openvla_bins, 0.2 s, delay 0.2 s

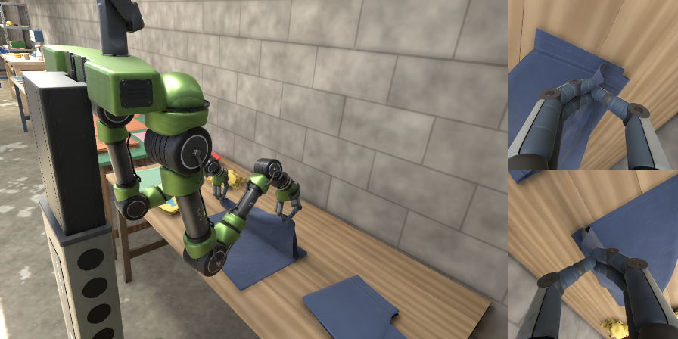R 128 180 1228, 6 87 49, -96 19 -21, 0, tips 0 -5 141, 12 7 145, -12 7 145. L -149 131 1550, 6 87 50, 49 -46 74, 0, tips 0 6 142, 12 -5 144, -12 -6 144. Base. Camera 850, 7 -92 -39

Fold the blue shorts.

120 134 123 131 130 124 0 128 128 128 128 128 128 128 128 128 125 130 127 131 130 124 0 128 128 128 128 128 128 128 128 128 128 128 128
